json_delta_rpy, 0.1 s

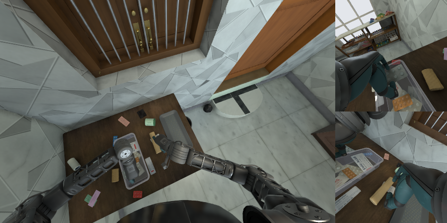R 275 42 883, -11 16 -98, 83 56 -1, 23, tips 17 20 106, 17 73 108, 6 43 74, -10 40 66. L 148 216 870, -6 21 -98, 94 33 1, 25, tips 16 -19 107, 16 -75 108, 6 -44 68, -10 -41 60. Base. Head -6 69. Camera 216 -6 1604, 36 -4 -93, -10 -99 0

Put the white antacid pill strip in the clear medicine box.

{"left": {"position": {"x": -0.9, "y": -2.1, "z": -10.0}, "rotation": {"roll": 0.1, "pitch": 0.4, "yaw": -0.2}, "grip": 0.24}}
